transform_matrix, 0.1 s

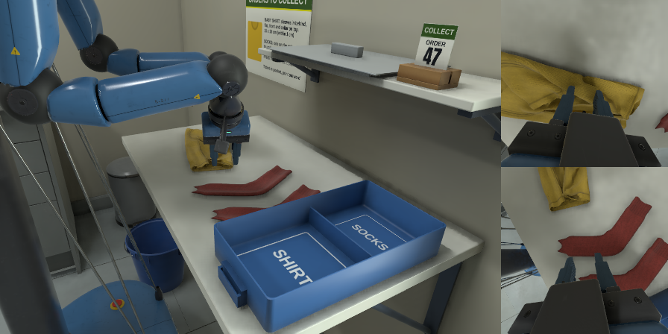R 361 -200 929, 14 40 -90, 95 -32 0, 37. L 463 55 863, 0 1 -100, -32 -95 -1, 36. Base. Camera 73 -860 1257, 43 79 -44, 88 -47 1
right matrix: 0.291 0.946 0.141 0.361 0.857 -0.323 0.402 -0.200 0.426 0.004 -0.905 0.929; gripper: 0.037
left matrix: 0.946 -0.324 -0.003 0.463 -0.324 -0.946 0.011 0.055 -0.006 -0.009 -1.000 0.863; gripper: 0.036
base: 0.000 0.000 0.000

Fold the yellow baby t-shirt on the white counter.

left matrix: 0.946 -0.325 -0.004 0.451 -0.325 -0.946 0.011 0.044 -0.007 -0.009 -1.000 0.873
